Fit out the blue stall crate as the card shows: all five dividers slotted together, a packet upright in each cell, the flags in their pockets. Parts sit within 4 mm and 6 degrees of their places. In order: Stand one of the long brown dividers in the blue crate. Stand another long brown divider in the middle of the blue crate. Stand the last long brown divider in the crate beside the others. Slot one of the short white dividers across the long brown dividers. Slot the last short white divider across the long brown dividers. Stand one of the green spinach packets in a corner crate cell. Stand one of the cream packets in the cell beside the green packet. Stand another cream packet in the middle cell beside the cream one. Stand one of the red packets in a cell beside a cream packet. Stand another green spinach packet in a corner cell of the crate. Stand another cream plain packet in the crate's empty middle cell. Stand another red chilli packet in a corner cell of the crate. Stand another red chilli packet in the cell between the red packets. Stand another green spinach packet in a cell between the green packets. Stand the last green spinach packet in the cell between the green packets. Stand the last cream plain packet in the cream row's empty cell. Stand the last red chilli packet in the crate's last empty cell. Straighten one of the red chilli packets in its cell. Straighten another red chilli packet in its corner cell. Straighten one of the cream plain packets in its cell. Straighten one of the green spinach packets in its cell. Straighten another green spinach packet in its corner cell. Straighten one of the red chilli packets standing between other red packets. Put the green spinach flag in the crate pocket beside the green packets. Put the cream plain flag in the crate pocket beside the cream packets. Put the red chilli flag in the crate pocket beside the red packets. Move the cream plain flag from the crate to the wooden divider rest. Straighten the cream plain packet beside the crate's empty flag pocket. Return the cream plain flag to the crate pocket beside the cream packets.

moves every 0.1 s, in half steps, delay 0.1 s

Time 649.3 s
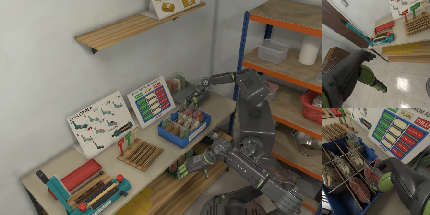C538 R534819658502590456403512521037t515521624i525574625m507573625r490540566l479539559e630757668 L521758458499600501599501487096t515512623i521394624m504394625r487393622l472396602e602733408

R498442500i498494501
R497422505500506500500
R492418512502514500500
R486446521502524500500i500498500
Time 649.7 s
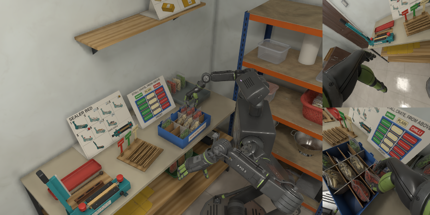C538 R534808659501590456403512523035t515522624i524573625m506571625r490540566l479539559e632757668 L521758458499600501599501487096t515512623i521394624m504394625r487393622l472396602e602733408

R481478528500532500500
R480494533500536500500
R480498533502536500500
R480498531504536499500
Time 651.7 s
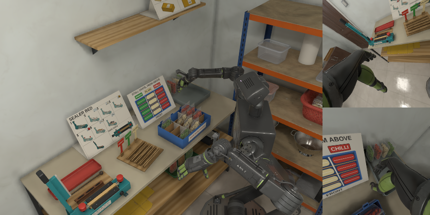C538 R513799694462592492497508600034t515522624i524571625m506571625r490540566l479539559e609755672 L521758458499600501599501487096t515512623i521394624m504394625r487393622l472396602e601733408

R496500503
hold
hold
hold
hold
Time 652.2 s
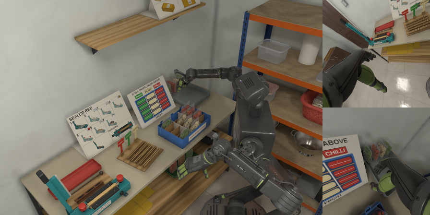C538 R512799695461592495504507600034t515522624i524571625m506571625r490540566l479539559e607755672 L521758458499600501599501487096t515512623i521394624m504394625r487393622l472396602e601733408

B499497502
B497488506
B495476512
B492464517
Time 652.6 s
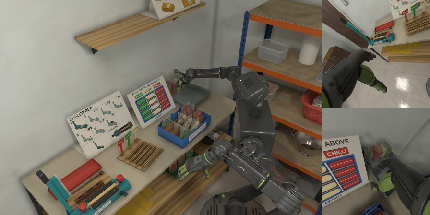C538 R511799696462592495502507600034t515522624i524571625m506571625r490540566l479539559e606755674 L522759459500600501599500488096t515512623i521394624m504394625r487393622l472396602e603733410

B490454522
B488447525
B488444526
B488445526
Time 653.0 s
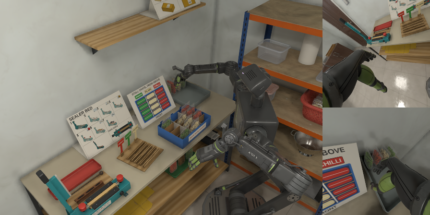C538 R508800711462592492495507600034t515522624i524571625m506571625r490540566l479539559e604755692 L536758475499600500600501495096t515512623i521394624m504394625r487393622l472396602e618733428

B489448525
B490455522
B492464517
B495475512
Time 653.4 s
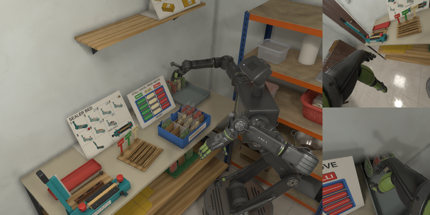C538 R503800724463592489488508599034t515522624i524571625m506571625r490540566l479539559e600755713 L548757491499600500600501502096t515512623i521394624m504394625r487393622l472396602e634733451

B497488506
R498496492
hold
hold
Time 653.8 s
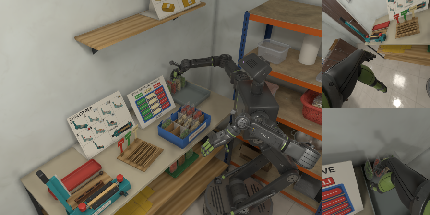C538 R502799726463592488486507599034t515522624i524571625m506571625r490540566l479539559e599755719 L550758494499600500600501504096t515512623i521394624m504394625r487393622l472396602e638733458

hold
hold
hold
hold
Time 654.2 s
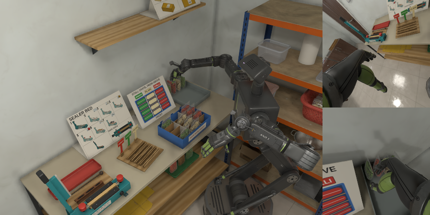C538 R502800726463592488487507599034t515522624i524571625m506571625r490540566l479539559e599755719 L550758494499600500600501504096t515512623i521394624m504394625r487393622l472396602e638733458

hold
R493496506500510500500
R486496513502520500500
R482496520502526500500
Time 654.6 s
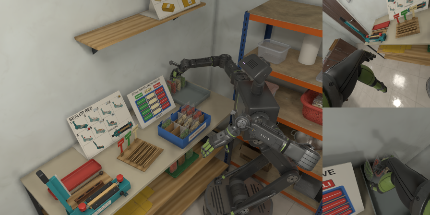C538 R501799728462592490492507599034t515522624i524571625m506571625r490540566l479539559e598755719 L550758494499600500600501504096t515512623i521394624m504394625r487393622l472396602e638733458

R478494523502530498500
R476494523502534498500
R476494523502534500500
R479494525502532500500
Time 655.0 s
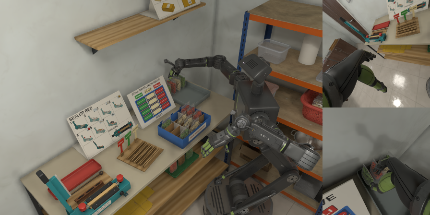C538 R496799733463593500515506599034t515522624i524571625m506571625r490540566l479539559e588755716 L550758494499600500600501504096t515512623i521394624m504394625r487393622l472396602e638733458

R479494525502532500500
R480496521502530500500
R483500518502526500500
R489512515502518500500
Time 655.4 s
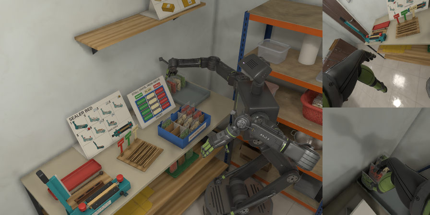C538 R491798739464593509538505593034t515522624i524571625m506571625r490540566l479539559e577755712 L550758494499600500600501504096t515512623i521394624m504394625r487393622l472396602e638733458

R494524509502512500500
R497518505
R500504500500502500500
hold
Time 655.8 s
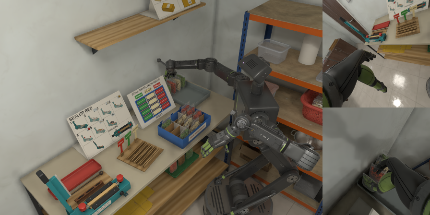C538 R490802741466593513545504589034t515522624i524571625m506571625r490540566l479539559e572757709 L550758494499600500600501504096t515512623i521394624m504394625r487393622l472396602e638733458

hold
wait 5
R504496499
hold
R502498500
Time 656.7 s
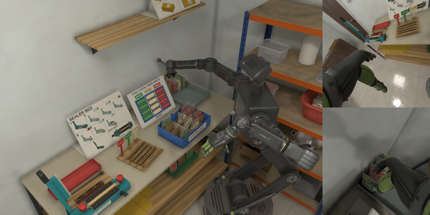C538 R490802741466593513545504589034t515522624i524571625m506571625r490540566l479539559e572757709 L550758494499600500600501504096t515512623i521394624m504394625r487393622l472396602e638733458

hold
R500510500
R498530502500504500500
R496548503e492512493
